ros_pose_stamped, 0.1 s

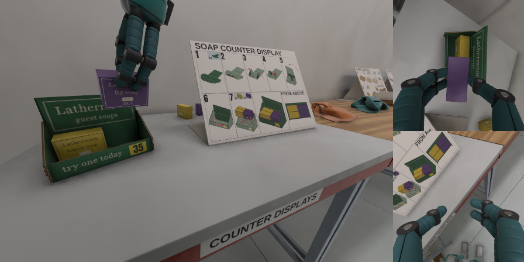R 480 -148 133, 55 33 -77, 11 -94 -33, 42, tips 0 -30 146, 12 29 147, -12 29 147. L 329 287 166, -17 42 -89, 33 88 36, 30, tips 0 22 145, 12 -24 147, -12 -25 146. Base. Head 32 21. Camera 182 49 155, 80 49 -35, 52 -85 0
right_pose: {position: {x: 0.4802, y: -0.1480, z: 0.1331}, orientation: {x: -0.940, y: -0.002, z: -0.293, w: 0.176}}
right_gripper: {position: 0.0416}
right_thumb: {thumb_x: 0.0000, thumb_y: -0.0299, thumb_z: 0.1457}
right_index: {index_x: 0.0115, index_y: 0.0287, index_z: 0.1466}
right_middle: {middle_x: -0.0115, middle_y: 0.0289, middle_z: 0.1465}
left_pose: {position: {x: 0.3293, y: 0.2875, z: 0.1662}, orientation: {x: -0.145, y: -0.961, z: -0.203, w: 0.119}}
left_gripper: {position: 0.0296}
left_thumb: {thumb_x: 0.0000, thumb_y: 0.0221, thumb_z: 0.1452}
left_index: {index_x: 0.0115, index_y: -0.0245, index_z: 0.1466}
left_middle: {middle_x: -0.0115, middle_y: -0.0248, middle_z: 0.1463}
base: {forward: 0.0000, left: 0.0000, turn_left: 0.000}
head: {pan: 0.551, tilt: 0.359}

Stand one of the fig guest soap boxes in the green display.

right_pose: {position: {x: 0.4804, y: -0.1480, z: 0.1325}, orientation: {x: -0.940, y: -0.002, z: -0.293, w: 0.176}}
right_gripper: {position: 0.0418}
right_thumb: {thumb_x: 0.0000, thumb_y: -0.0298, thumb_z: 0.1456}
right_index: {index_x: 0.0115, index_y: 0.0286, index_z: 0.1465}
right_middle: {middle_x: -0.0115, middle_y: 0.0290, middle_z: 0.1464}
left_pose: {position: {x: 0.3158, y: 0.2922, z: 0.1450}, orientation: {x: -0.126, y: -0.964, z: -0.203, w: 0.117}}
left_gripper: {position: 0.0147}
left_thumb: {thumb_x: 0.0000, thumb_y: 0.0067, thumb_z: 0.1402}
left_index: {index_x: 0.0115, index_y: -0.0124, index_z: 0.1432}
left_middle: {middle_x: -0.0115, middle_y: -0.0137, middle_z: 0.1428}
base: {forward: -0.0001, left: -0.0001, turn_left: 0.000}
